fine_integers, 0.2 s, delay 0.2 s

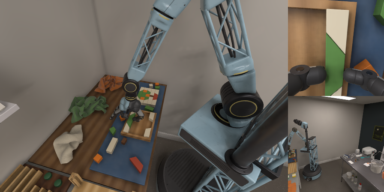R 454 311 46, 5 3 -100, 82 57 6, 24, tips 0 -26 159, 30 110 168, 0 21 161, -30 109 169. Camera 16 606 687, 56 -51 -65, -66 -75 3
45436,31121,4560,14347,27644,796,2381,0,-2625,15868,3035,10969,16792,0,2086,16061,-3034,10886,16921

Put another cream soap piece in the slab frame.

45457,31045,5304,14346,27643,797,3072,0,-2802,15762,3034,12159,15973,0,2552,16057,-3034,12203,15919
